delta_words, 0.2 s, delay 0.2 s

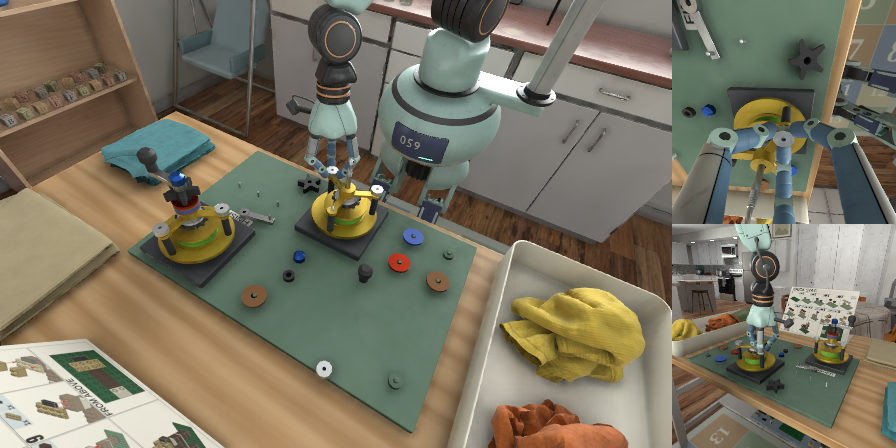R 26 436 536, 6 99 -11, 86 1 52, 18, tips 0 -17 145, 15 7 144, -15 9 146. Base. Camera 553, 6 75 66, 100 -8 0

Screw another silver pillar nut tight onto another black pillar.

R up 2 tipnear 4 cw 3 tipright 3 open 7t500496501i502501500m496501500 B500500500
